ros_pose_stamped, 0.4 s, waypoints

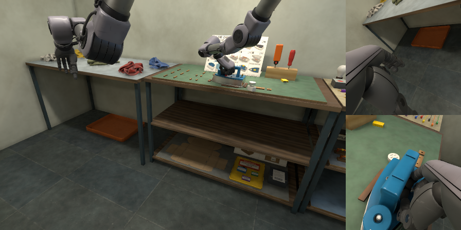R 519 -425 848, 27 -21 -94, -79 -60 -10, 0, tips 17 42 104, 21 52 106, 5 44 68, -11 40 60, -27 38 55. L 594 423 930, 0 0 -100, -100 0 0, 96, tips 15 12 123, 26 -105 124, 5 -106 125, -16 -106 122, -40 -102 103. Base. Camera -384 433 1141, 80 -42 -43, -47 -88 1
right_pose: {position: {x: 0.5191, y: -0.4251, z: 0.8484}, orientation: {x: 0.877, y: -0.447, z: 0.172, w: 0.031}}
right_gripper: {position: 0.0000}
right_thumb: {thumb_x: 0.0165, thumb_y: 0.0420, thumb_z: 0.1040}
right_index: {index_x: 0.0214, index_y: 0.0516, index_z: 0.1059}
right_middle: {middle_x: 0.0050, middle_y: 0.0436, middle_z: 0.0679}
right_ring: {ring_x: -0.0114, ring_y: 0.0401, ring_z: 0.0600}
right_little: {little_x: -0.0272, little_y: 0.0378, little_z: 0.0551}
left_pose: {position: {x: 0.5937, y: 0.4231, z: 0.9298}, orientation: {x: -0.707, y: 0.707, z: -0.001, w: 0.000}}
left_gripper: {position: 0.0960}
left_thumb: {thumb_x: 0.0150, thumb_y: 0.0120, thumb_z: 0.1231}
left_index: {index_x: 0.0259, index_y: -0.1054, index_z: 0.1244}
left_middle: {middle_x: 0.0050, middle_y: -0.1062, middle_z: 0.1253}
left_ring: {ring_x: -0.0161, ring_y: -0.1063, ring_z: 0.1217}
left_little: {little_x: -0.0397, little_y: -0.1020, little_z: 0.1032}
base: {forward: 0.0000, left: 0.0000, turn_left: 0.000}

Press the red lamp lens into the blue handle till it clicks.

right_pose: {position: {x: 0.5156, y: -0.4232, z: 0.8324}, orientation: {x: 0.878, y: -0.447, z: 0.168, w: 0.030}}
right_thumb: {thumb_x: 0.0175, thumb_y: 0.0505, thumb_z: 0.1015}
right_index: {index_x: 0.0204, index_y: 0.0436, index_z: 0.1019}
right_middle: {middle_x: 0.0050, middle_y: 0.0436, middle_z: 0.0639}
right_ring: {ring_x: -0.0114, ring_y: 0.0412, ring_z: 0.0573}
right_little: {little_x: -0.0272, little_y: 0.0388, little_z: 0.0525}
left_pose: {position: {x: 0.5919, y: 0.4244, z: 0.9304}, orientation: {x: -0.707, y: 0.707, z: 0.000, w: 0.000}}
base: {forward: 0.0003, left: 0.0000, turn_left: 0.000}
